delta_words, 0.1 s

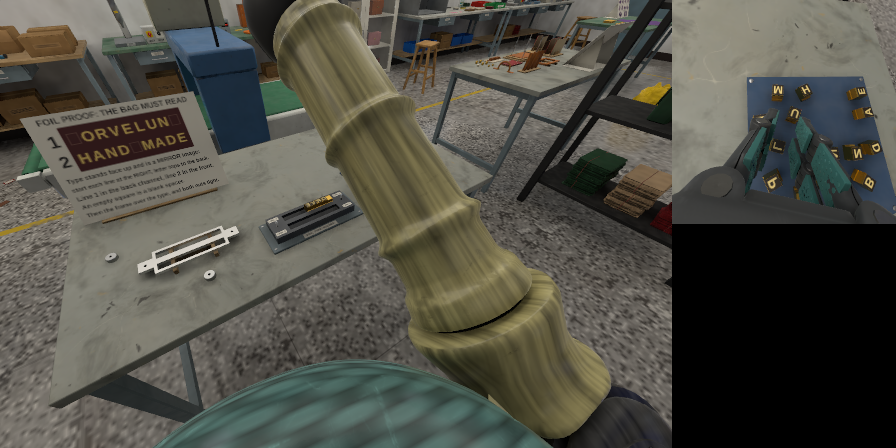R 155 475 824, 49 86 11, 22 0 -98, 25. Base. Camera 542, 0 72 70, 100 0 0

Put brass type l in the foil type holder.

R down 12 B500500500
